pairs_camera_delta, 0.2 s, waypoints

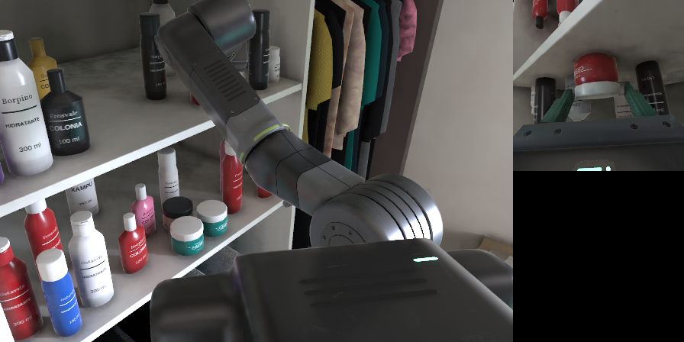R -95 -186 828, -22 12 97, -97 7 -23, 79. Camera 1796, 3 -87 -50

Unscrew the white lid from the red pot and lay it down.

position x=-1 y=-4 z=+2 rotation rx=+0.4 ry=+0.4 rz=-1.3
